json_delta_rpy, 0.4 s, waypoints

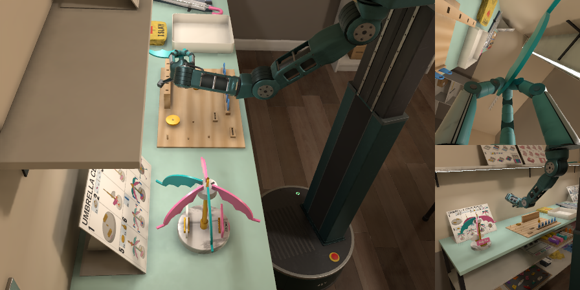R 512 -383 265, -23 -97 0, 0 0 100, 1, tips 0 -14 153, 6 3 151, -6 3 151. Base. Camera 881 903 1183, -27 -64 -72, -94 32 7

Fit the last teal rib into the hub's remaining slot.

{"arm": {"position": {"x": 0.4, "y": 3.6, "z": 76.5}, "rotation": {"roll": -0.1, "pitch": -0.5, "yaw": 0.7}, "grip": 0.04, "thumb": {"thumb_x": 0.0, "thumb_y": 18.2, "thumb_z": -9.7}, "index": {"index_x": -17.9, "index_y": -10.6, "index_z": -12.8}, "middle": {"middle_x": 19.3, "middle_y": -10.8, "middle_z": -14.1}}}
